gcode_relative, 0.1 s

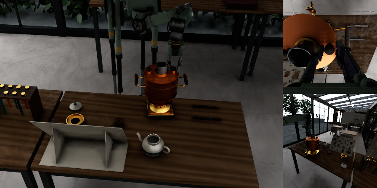R 798 -21 310, 0 1 -100, 43 90 1, 33. Base. Camera 2011 -619 1243, -73 25 -64, 32 95 0

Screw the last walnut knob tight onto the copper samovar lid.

G91 G1 X2.3 Y0.2 Z-0.1 A-0.4 B-0.3 C12.6 S32.9
